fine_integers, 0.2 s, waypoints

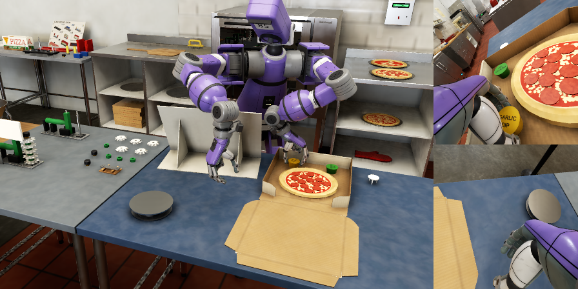R 585 -259 945, -7 50 -86, 24 -83 -50, 40, tips 15 19 124, 23 74 126, 6 75 125, -10 40 66. L 314 62 848, 0 0 -100, -23 -97 0, 44, tips 15 -13 124, 24 -73 126, 7 -72 125, -10 -42 56. Base. Camera 1721 -428 1570, -91 10 -41, 11 99 1
58458,-25897,94509,-25878,-3389,79,4040,1478,1908,12437,2350,7437,12568,613,7460,12547,-985,4025,6570,31378,6186,84751,31175,-3629,12,4401,1545,-1341,12423,2384,-7272,12554,678,-7213,12542,-1040,-4240,5644,0,0,0

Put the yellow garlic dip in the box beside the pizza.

58459,-25898,94512,-25879,-3390,79,4049,1488,1846,12405,2346,7435,12570,615,7454,12550,-983,4015,6640,31370,6185,84788,31176,-3630,12,5186,1545,-887,12423,2384,-7928,12557,679,-7917,12544,-1039,-4191,5790,4,8,1
